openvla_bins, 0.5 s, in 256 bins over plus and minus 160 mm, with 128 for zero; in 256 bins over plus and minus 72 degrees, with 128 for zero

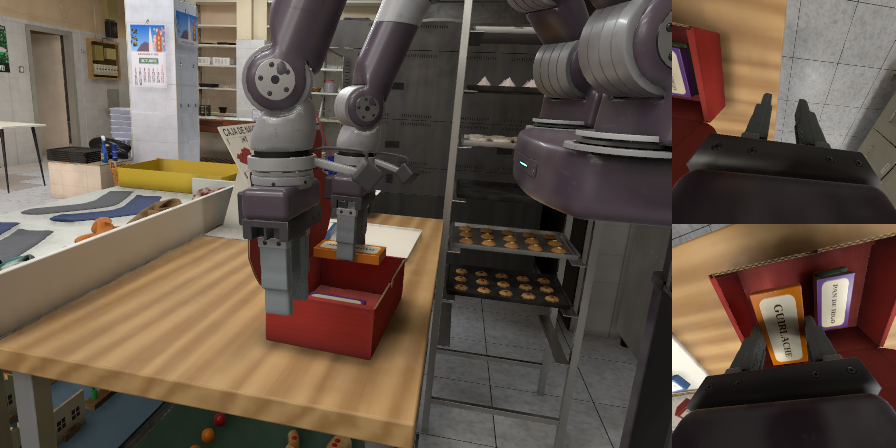R 25 37 827, -5 97 25, -30 23 -93, 54. L -53 77 545, 1 97 23, -30 22 -93, 34. Base. Camera 347, 4 -97 -25

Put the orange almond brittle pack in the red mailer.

126 142 133 128 127 128 112 128 128 128 128 128 128 93 128 128 128
